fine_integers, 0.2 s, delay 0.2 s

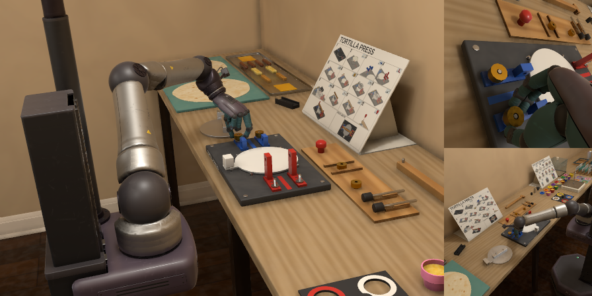R 407 486 48, 0 0 -100, 69 -72 0, 23, tips 13 27 124, 23 66 125, 6 64 125, -10 43 56, -22 41 51. Base. Camera -15 -1067 682, 21 90 -39, 96 -26 -7
40660,48645,4807,-29151,-11704,32,2314,1323,2687,12418,2307,6583,12523,621,6420,12479,-986,4273,5607,-2158,4139,5093,0,0,0

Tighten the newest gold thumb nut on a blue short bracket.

40782,48577,4862,-21491,-22830,113,2917,1423,2444,12406,2307,6883,12523,619,6811,12480,-1017,4230,5611,-2098,4075,5155,4,9,0
